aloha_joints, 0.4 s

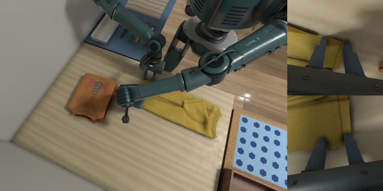R joints 77 40 -112 128 -135 71 85, 344 -112 17, 28 7 -96, 27 -96 0, 32. L joints 75 -20 -104 22 -73 83 -124, 489 -93 16, -28 -7 -96, 27 -96 -1, 30. Torso joints 398. Base. Camera 659 84 684, -31 -22 -93, -61 79 1
[1.316, -0.348, -1.821, 0.387, -1.268, 1.453, -2.158, 0.27, 1.344, 0.693, -1.954, 2.241, -2.359, 1.246, 1.477, 0.29, 0.398, 0.000, 0.000, 0.000]

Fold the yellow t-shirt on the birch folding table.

[1.306, -0.368, -1.821, 0.345, -1.268, 1.460, -2.178, 0.18, 1.338, 0.699, -1.955, 2.237, -2.368, 1.233, 1.474, 0.20, 0.398, 0.000, 0.000, 0.000]
